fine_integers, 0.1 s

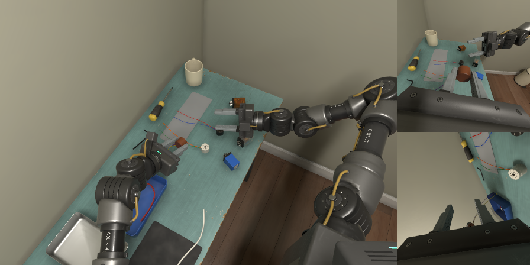R 486 -474 177, 93 31 -18, -28 32 -90, 51. L 538 -297 229, -13 -89 -44, -99 16 -2, 31. Camera 256 94 1033, 26 -48 -84, -88 -48 0
48621,-47367,17736,-12113,13140,-6102,5098,53808,-29739,22864,13841,-16430,8841,3087

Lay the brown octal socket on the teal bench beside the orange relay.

48642,-44188,19083,-12485,11388,-6998,5098,53816,-29734,22861,13845,-16420,8864,0
